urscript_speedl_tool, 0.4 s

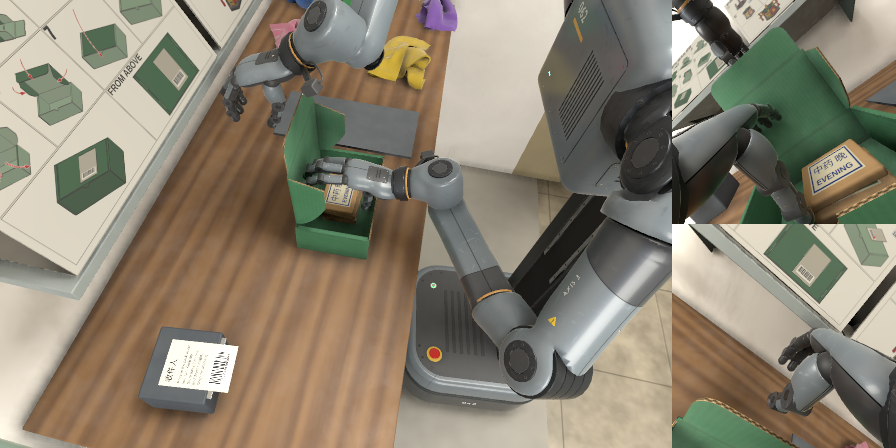R -135 534 595, -16 99 2, -97 -16 19, 45, tips 17 16 124, 26 78 124, 6 78 125, -15 78 121. L 15 706 566, -56 82 12, 80 57 -16, 96, tips 17 26 116, 31 -119 115, 6 -120 116, -19 -120 113. Base. Camera 808, 2 83 56, 100 -2 0

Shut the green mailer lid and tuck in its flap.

speedl(in_tool([-0.005, -0.057, -0.026, -0.02, -0.01, 0.00]), a=5) # right
rq_move(135) # right
set_thumb([0.000, 0.000, 0.000]) # right
set_index([0.000, 0.000, 0.000]) # right
set_middle([0.000, 0.000, 0.000]) # right
set_ring([0.000, 0.000, 0.000]) # right
speedl(in_tool([-0.003, 0.008, 0.007, -0.12, 0.00, -0.01]), a=5) # left
rq_move(0) # left
set_thumb([0.000, 0.014, -0.017]) # left
set_index([0.003, -0.015, -0.012]) # left
set_middle([0.000, -0.018, -0.014]) # left
set_ring([-0.002, -0.015, -0.015]) # left
set_base([0.000, 0.000, 0.000])
